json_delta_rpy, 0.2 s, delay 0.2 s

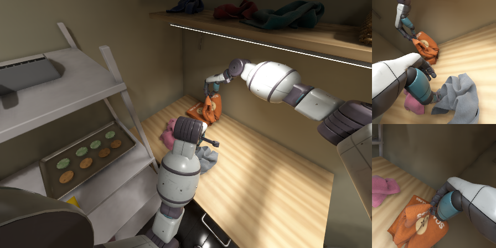R 860 7 1025, 2 7 -100, 53 85 7, 0, tips 23 52 151, 31 71 154, 6 69 153. L 523 29 965, 1 1 -100, -99 12 0, 49, tips 21 -23 153, 30 -93 154, 6 -93 155. Base. Head 12 48. Camera 152 17 1507, 65 14 -74, 21 -98 0

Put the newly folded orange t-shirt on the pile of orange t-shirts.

{"right": {"position": {"x": 11.8, "y": 18.7, "z": -20.5}, "rotation": {"roll": -1.6, "pitch": 1.0, "yaw": 0.1}}}
